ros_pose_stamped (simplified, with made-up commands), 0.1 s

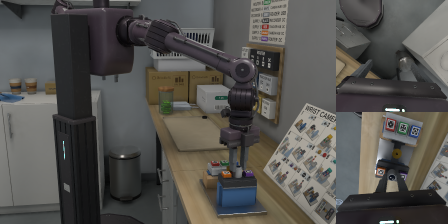R -33 -754 882, 0 0 -100, 93 -37 0, 26. L 410 421 976, 0 0 -100, 0 100 0, 110. Base. Camera -873 -1238 1284, 72 66 -24, 68 -74 0
right_pose: {position: {x: -0.0327, y: -0.7545, z: 0.8825}, orientation: {x: 0.827, y: 0.563, z: 0.001, w: 0.000}}
right_gripper: {position: 0.0261}
left_pose: {position: {x: 0.4104, y: 0.4205, z: 0.9757}, orientation: {x: 0.000, y: -1.000, z: 0.000, w: 0.001}}
left_gripper: {position: 0.1100}
base: {forward: 0.0000, left: 0.0000, turn_left: 0.000}

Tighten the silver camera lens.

right_pose: {position: {x: -0.0332, y: -0.7536, z: 0.8825}, orientation: {x: 0.930, y: 0.366, z: 0.001, w: 0.000}}
right_gripper: {position: 0.0223}
left_pose: {position: {x: 0.4104, y: 0.4210, z: 0.9755}, orientation: {x: 0.000, y: -1.000, z: 0.000, w: 0.001}}
